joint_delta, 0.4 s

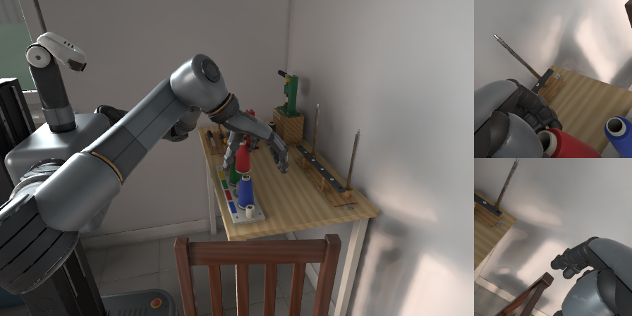R joints 88 92 -52 128 90 -84 60, 514 -208 316, 1 1 -100, 100 0 1, 96, tips 17 -13 122, 29 106 123, 6 107 125, -18 107 121. L joints 49 46 -24 127 53 -102 46, 539 111 204, 1 0 -100, -96 28 -1, 35, tips 17 -19 123, 26 -71 124, 6 -70 124, -14 -43 56. Torso joints 508. Base. Camera 411 -766 628, 11 88 -47, 99 -13 -2

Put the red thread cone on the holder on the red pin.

R500500500501499500501500 L455511493520485532490485t501482496i499509498m500510497r500500500 B500500500
